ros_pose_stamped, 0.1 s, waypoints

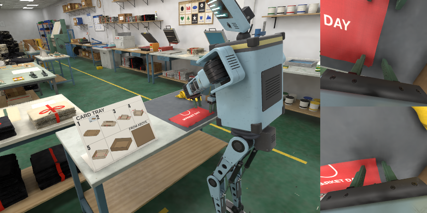R 437 -152 818, -37 2 -93, 3 -100 -4, 47. L 302 -165 815, 3 3 -100, 3 -100 -3, 47. Base. Camera -513 1046 1474, 71 -58 -40, -65 -76 -5
right_pose: {position: {x: 0.4366, y: -0.1521, z: 0.8178}, orientation: {x: -0.982, y: -0.019, z: 0.189, w: 0.016}}
right_gripper: {position: 0.0469}
left_pose: {position: {x: 0.3016, y: -0.1647, z: 0.8154}, orientation: {x: -1.000, y: -0.014, z: -0.017, w: 0.017}}
left_gripper: {position: 0.0470}
base: {forward: 0.0000, left: 0.0000, turn_left: 0.000}

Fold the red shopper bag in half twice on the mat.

right_pose: {position: {x: 0.4361, y: -0.1519, z: 0.8126}, orientation: {x: -0.982, y: -0.020, z: 0.189, w: 0.019}}
right_gripper: {position: 0.0470}
left_pose: {position: {x: 0.3018, y: -0.1649, z: 0.8144}, orientation: {x: -1.000, y: -0.014, z: -0.015, w: 0.017}}
left_gripper: {position: 0.0471}
base: {forward: -0.0001, left: 0.0001, turn_left: 0.000}
